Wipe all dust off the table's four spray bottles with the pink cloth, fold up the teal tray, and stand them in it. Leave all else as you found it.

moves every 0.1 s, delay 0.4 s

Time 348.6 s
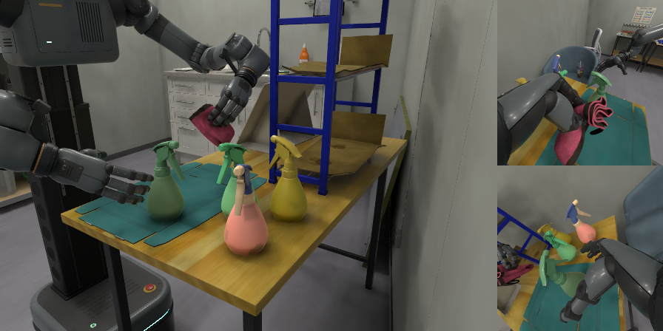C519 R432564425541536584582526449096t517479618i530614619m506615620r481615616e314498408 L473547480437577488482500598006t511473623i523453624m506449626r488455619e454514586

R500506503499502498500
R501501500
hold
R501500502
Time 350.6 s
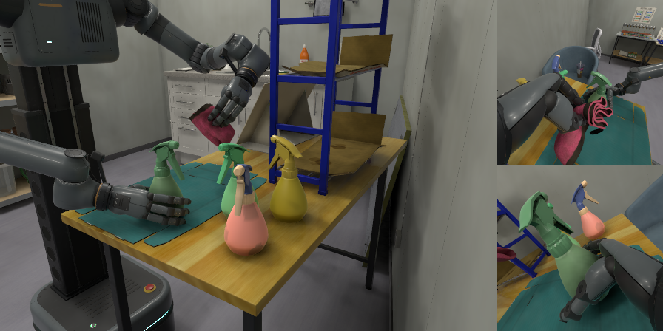C519 R449590447564534568573500431096t517479618i530614619m506615620r481615616e321533435 L473547480437577488482500598006t511473623i523453624m506449626r488455619e454514586

Rt500512505i499489505m500488504r501489505
Rt500514505i498486505m500487503r501488504
Rt500512503i499486503m500488501r501489502
Rt500496498i500502499m500489500r501490500
Rt500494498m500487501r501488500
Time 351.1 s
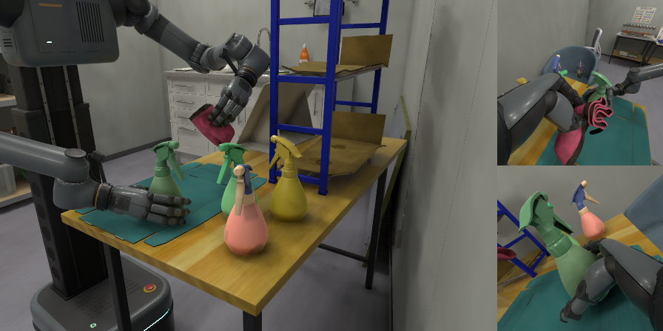C519 R449590446564534568573500431096t517482620i530612621m506612622r481612618e321533435 L473547480437577488482500598006t511473623i523453624m506449626r488455619e454514586

Rm500487500r501488500
Rm500488500r501487500
Rt500508502i500499500m500501499r500501500
Rt500524505i499491502m500499500
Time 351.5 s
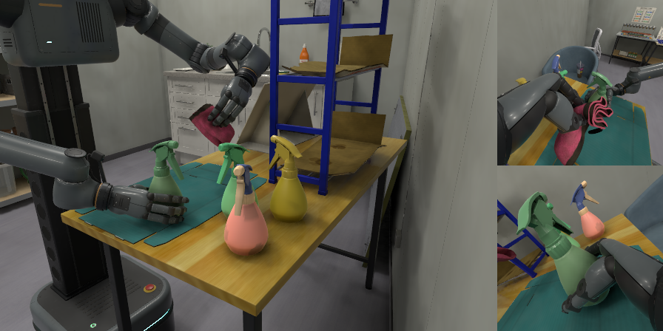C519 R449590446564534568573500431093t517489622i528598626m506598624r483599621e321533435 L473547480437577488482500598006t511473623i523453624m506449626r488455619e454514586

Rt500537504i499483502m500494499
Rt500534503i499484502m500489499
Rt500535503i499480501m500480498r500499500
Rt501537503i498477498r501493500
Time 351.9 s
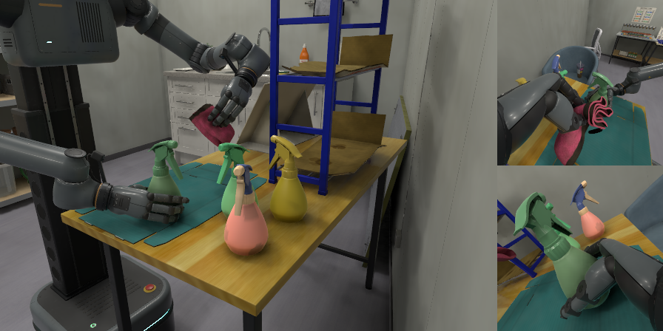C519 R449590446564534568573500432091t517487621i528597626m506591625r484588621e321533435 L473547480437577488482500598006t511473623i523453624m506449626r488455619e454514586

Rt501538503
Rt501540503i499482498
Rt500537502i500489499m500478496r500494500
hold
